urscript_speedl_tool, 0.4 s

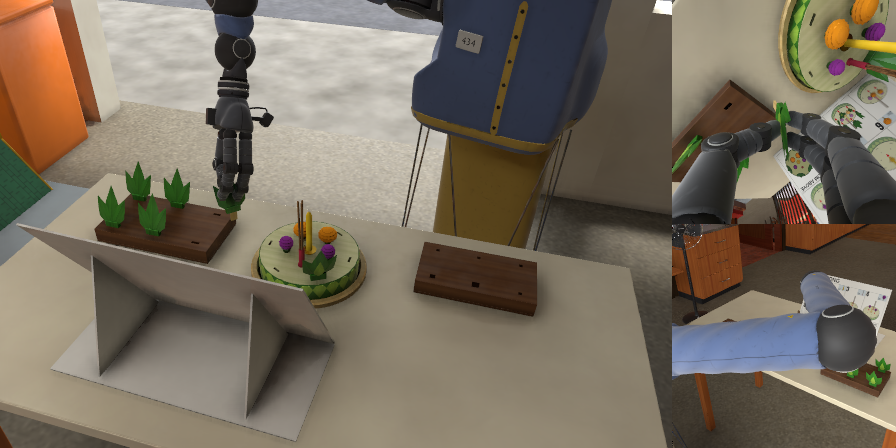R -197 612 917, -6 87 -49, 48 -40 -78, 1, tips 0 -14 176, 15 10 178, -15 10 177. Base. Camera 1542, 1 60 80, 100 -2 0

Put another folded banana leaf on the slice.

speedl(in_tool([0.008, 0.058, 0.022, -0.19, 0.29, -0.60]), a=5)
rq_move(255)
set_thumb([0.000, 0.000, 0.000])
set_index([0.000, 0.000, 0.000])
set_middle([0.000, 0.000, 0.000])
set_base([0.000, 0.000, 0.000])
